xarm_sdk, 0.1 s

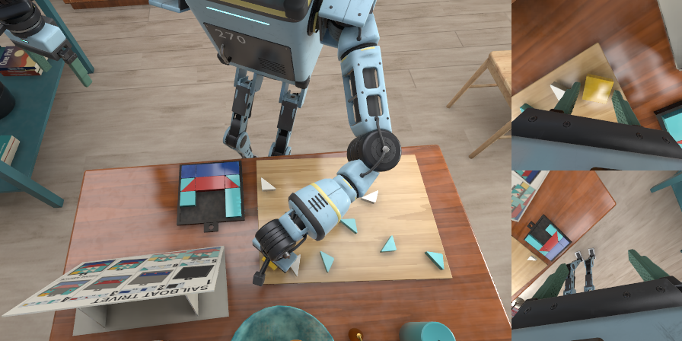R 461 -294 408, 0 0 -100, 0 -100 0, 110. L 581 285 34, -1 1 -100, -29 -96 0, 59. Camera 748 328 918, -40 -20 -89, -41 91 -2
right.set_servo_cartesian([461.2, -293.6, 407.7, -179.9, 0.0, 0.0])
right.set_gripper_position(850)
left.set_servo_cartesian([581.0, 285.2, 33.9, -179.8, 0.4, -17.0])
left.set_gripper_position(456)

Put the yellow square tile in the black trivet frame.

right.set_servo_cartesian([461.1, -293.6, 407.8, -179.9, 0.0, 0.0])
left.set_servo_cartesian([581.2, 285.0, 28.8, -179.8, 0.3, -16.9])
